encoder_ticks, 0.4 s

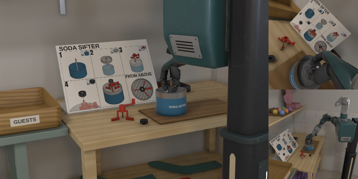R joints 75 74 -103 135 29 -62 78, 424 -203 108, 1 0 -100, 100 3 1, 25, tips 15 27 124, 24 67 125, 6 67 125, -10 41 60, -22 40 55. Torso joints 730. Base. Camera -696 827 466, 77 -59 -23, -61 -79 -3
2903,2886,878,3582,2375,1346,2938,25,15,27,124,24,67,125,6,67,125,-10,41,60,-22,40,55,730,0,0,2048

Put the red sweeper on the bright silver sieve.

3018,2898,921,3622,2539,1281,2876,36,15,21,124,24,72,125,7,72,126,-10,41,65,-21,39,59,731,0,0,2048
